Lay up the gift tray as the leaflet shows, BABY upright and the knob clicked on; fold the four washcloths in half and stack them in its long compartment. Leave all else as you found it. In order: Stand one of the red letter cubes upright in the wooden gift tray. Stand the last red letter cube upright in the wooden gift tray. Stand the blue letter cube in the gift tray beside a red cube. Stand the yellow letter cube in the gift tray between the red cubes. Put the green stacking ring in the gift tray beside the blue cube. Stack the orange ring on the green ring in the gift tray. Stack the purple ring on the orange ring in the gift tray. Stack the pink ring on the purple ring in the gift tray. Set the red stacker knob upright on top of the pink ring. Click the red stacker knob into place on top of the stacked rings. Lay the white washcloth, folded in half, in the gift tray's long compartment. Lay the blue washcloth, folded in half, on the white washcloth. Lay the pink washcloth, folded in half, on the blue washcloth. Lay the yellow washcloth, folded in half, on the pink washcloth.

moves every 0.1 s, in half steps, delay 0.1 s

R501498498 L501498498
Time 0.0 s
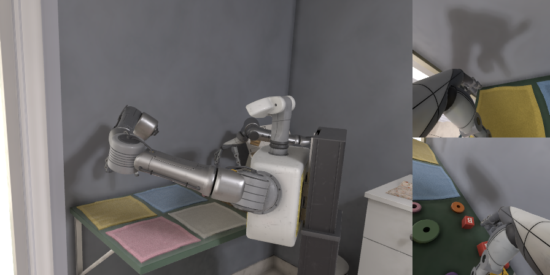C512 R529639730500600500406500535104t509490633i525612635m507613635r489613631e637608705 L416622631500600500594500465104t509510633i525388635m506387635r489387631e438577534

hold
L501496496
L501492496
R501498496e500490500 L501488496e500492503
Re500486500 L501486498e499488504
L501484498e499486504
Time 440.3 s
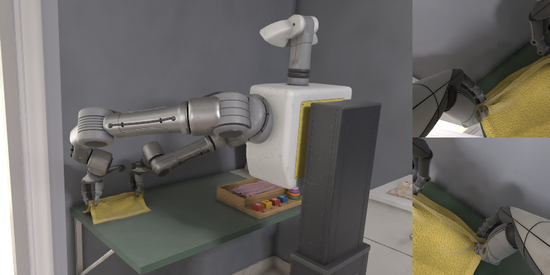C512 R427649643500600500440501580003t518545632i525565635m506565635r488561631e530576633 L390649615500600500560500420004t518456632i524436635m507434634r489438632e419554521

R536430510t501513495e527468552 L536430510t501486495r500501500
R544440516t501513495m500495498e536474552 L547438515t501486494i499511496m500505498
R555454525498498499500t501513495e541478556 L558452519t501485494r500502500
R564468530t501513495r500499500 L568466527500498500500t501485494
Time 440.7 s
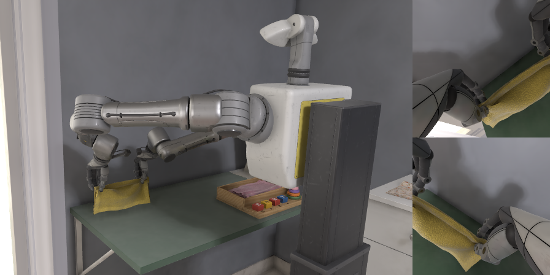C512 R433635645500600500440500580003t518545632i525564635m506565635r488560631e536569645 L396635617500600500560500420004t518456632i525436635m507434634r489438632e418544519

R571478534t501513495 L572478532t501486494
R570486536t501513495 L572486535t501485494
R571490537500498500500t501513495 L572490535t501485494
R571494537t501513495e562494545 L572492535t501485494
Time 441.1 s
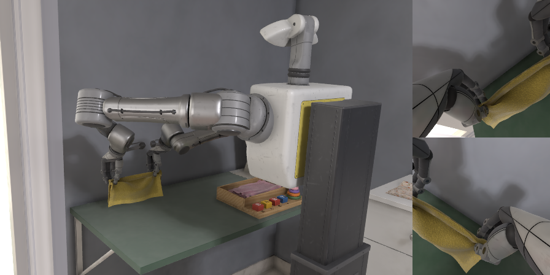C512 R446630652500600500439500580003t518545632i525564635m507565635r488560631e548567657 L409630623500600500561500421004t518456632i525436635m507434634r489440632e419541524

R571496537t501513495e562492540 L571494534497498501500t501485494
R571498537t501513495e562494536 L572496535t501485494
R571498537t501513495e565496533 L572496535t501485494
R571500537t501514495e564496530 L571498534500500500500t501485494
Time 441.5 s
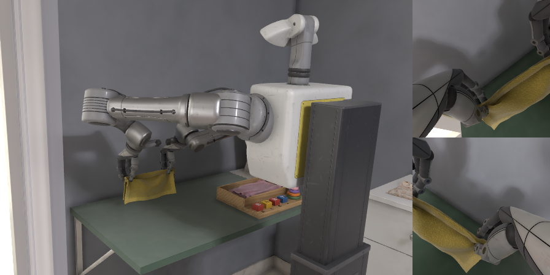C512 R460629659500600500439500579003t518545632i525564635m507565635r488560631e562566665 L423629631500600499562499421004t518456632i525436635m507434634r489440632e421542533

R570500536498498499500t501514495 L571498534t501485494
R569500537t501514495m500494498 L571500537t501485494
R570500538t501514494 L573500538t501485494
R570502538t501514494i498487496 L571500537t501485494
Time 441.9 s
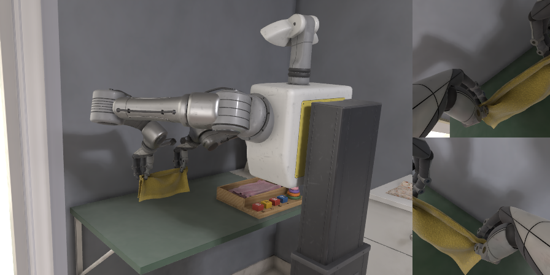C512 R474629667500600499438500578003t518545632i525565635m507565635r488560631e576565672 L438629638501600499562499421004t518456632i525436635m507434634r489440632e424544543

R568500539t501514494r500499500e564486518 L570500536500498500500t501485494
R568500539t501514495 L569500537t501485494
R568500539501498498500t501515494 L569500537t501485494
R568502539t501515494m499494498 L568500539t501485494
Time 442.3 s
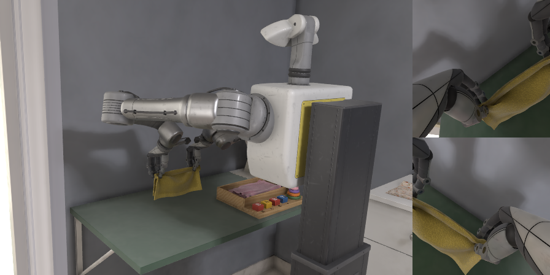C512 R488630675500600499438501578003t518545632i525564636m507564635r488559631e590563675 L452630646501600499563499422004t518456632i525436635m507434634r489440632e429546554

R568502539t501515494i498487495r500499500 L568500539t501485494
R566500538t501515494e562482505 L568502539t501485494
R566500538t501515494e563480504 L567502536t501485494
R565500540t501515494e558484501 L567502536502500501500t501485494
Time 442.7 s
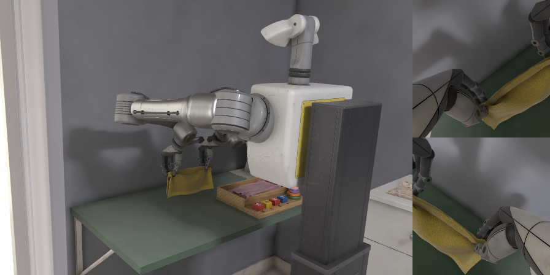C512 R501630684501600500437501578003t518545633i524564636m506564635r488558632e605561677 L465630655501600499563499422004t518456632i525436635m507434634r489440632e437548565

R565502540t501515494e559482499 L566500538t501485494
R565502540t501515493 L565500540t501485494
R565502540t501515493 L566502538t501485494
R565500540t501515494 L564502537t501485494
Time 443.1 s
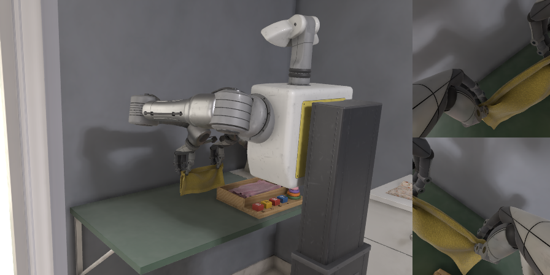C512 R515631692501600499437501578003t518545633i524564636m506564635r488558632e618557677 L479631663500600499563499422004t518456632i525436635m507434634r489440632e446550576

R565502540500500500500t501516494 L565500540t501485494
R565500540t501516494 L565500540502498501500t501485494
R565502540t501516494e546476490 L565502540t501485494
R565500540t501515493m500494497 L566502538t501485494
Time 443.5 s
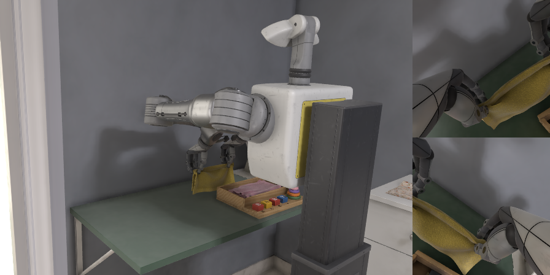C512 R528632701500600499437501578003t518545633i524564636m506564635r488558632e629553675 L492632672500600499563499422004t518456632i525436635m507434634r489440632e458552586

R564502541t501516493 L563502539501500498500t501485494
R564502541500500500500t501516493 L563502539t501485494
R565502540t501516494 L563500539t501485494
R563500539t501516494 L565500540t501485494
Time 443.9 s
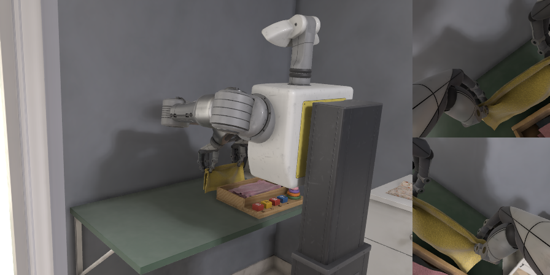C512 R541633710501600499437501578003t518545632i524564636m506564635r488558632e639549672 L506633680501600499563498423004t518456632i525437635m507434634r489440632e472554593

R560500539t501516494 L561500538t501485494
R554500535t501516494 L556502532t501485494
R546500528t501516494 L545500525t501485494
R538500523t501516494e509488496 L536500522t501485494
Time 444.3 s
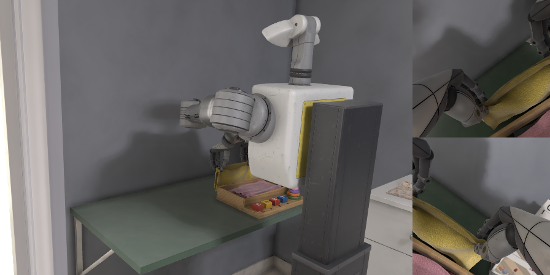C512 R554633719500600499437501578003t518545633i524564636m506563635r488558632e645545669 L518633689501600498563498423004t518456632i525437635m507434634r489440632e487555599

R528500515t501516493i499486495e503488499 L527498517t501485494
R519498512t501516493e500494500 L520498510t501485494
R510496504t501516493 L511498502t501485494e524510503
R503496499500498500500t501516493r500499500 Lt501485494
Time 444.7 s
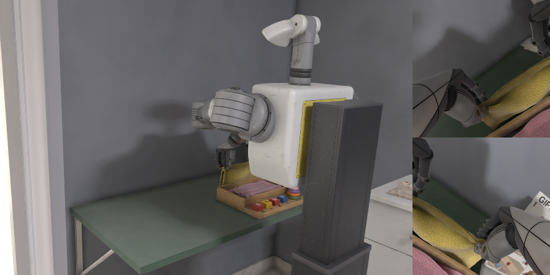C512 R560634723500600499437501578002t518545633i525564636m506563635r488558632e648543668 L525634693501600499563499423004t518456632i525437635m507434634r489440632e497556601

Rt501516494 Lt501485494
Rt501516494 Lt501485494
Rt501516494 Lt501485494
Rt501516493 Lt501485494
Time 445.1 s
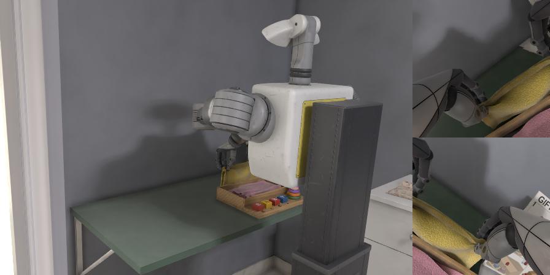C512 R560634723500600499436501577002t518545633i525563635m506563635r488558632e648542668 L525634693501600499563499423004t518456632i525437635m507434634r489440632e497557601

R498498496t501516493 L498498496t501485494
R494498494t501516493 L496496495t501485494
Rt501516493 L494496494t501485494
Rt501516493 Lt501485494
